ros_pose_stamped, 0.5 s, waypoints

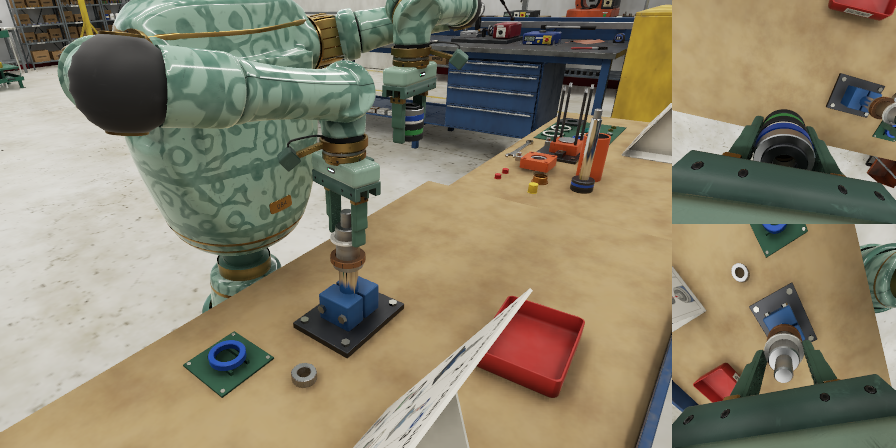R 384 -76 172, 1 -1 -100, -97 26 -1, 51. L 344 164 267, 0 0 -100, 1 -100 0, 56. Base. Camera 787 -565 510, -58 67 -46, 77 64 -4
right_pose: {position: {x: 0.3841, y: -0.0759, z: 0.1723}, orientation: {x: -0.608, y: 0.794, z: -0.007, w: 0.000}}
right_gripper: {position: 0.0511}
left_pose: {position: {x: 0.3444, y: 0.1644, z: 0.2665}, orientation: {x: -1.000, y: -0.005, z: 0.001, w: 0.002}}
left_gripper: {position: 0.0563}
base: {forward: 0.0000, left: 0.0000, turn_left: 0.000}

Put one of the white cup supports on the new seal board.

right_pose: {position: {x: 0.3697, y: -0.1066, z: 0.2552}, orientation: {x: -0.608, y: 0.794, z: -0.004, w: -0.001}}
right_gripper: {position: 0.0414}
left_pose: {position: {x: 0.3440, y: 0.1644, z: 0.2671}, orientation: {x: -1.000, y: -0.005, z: 0.001, w: 0.002}}
left_gripper: {position: 0.0463}
base: {forward: 0.0001, left: -0.0001, turn_left: 0.000}
